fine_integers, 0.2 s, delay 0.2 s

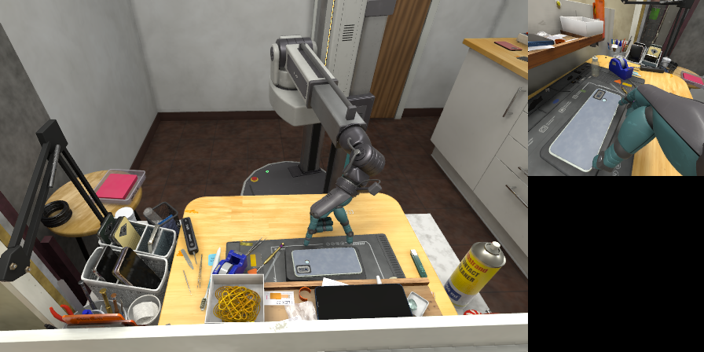R 220 779 58, 6 48 -88, 98 -19 -4, 65, tips 15 -10 122, 15 103 119, 6 37 87, -9 32 78, -19 32 71. Camera 505 1200 683, -20 -74 -64, -96 27 0
21977,77902,5770,-21297,-17355,-5093,6530,1524,-1040,12229,1549,10325,11857,582,3655,8656,-890,3153,7774,-1890,3218,7090

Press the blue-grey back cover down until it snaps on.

23900,82122,5848,-22837,-18516,-2491,6527,1533,-1030,12233,1549,10332,11917,595,3681,8722,-906,3152,7766,-1771,3234,7136
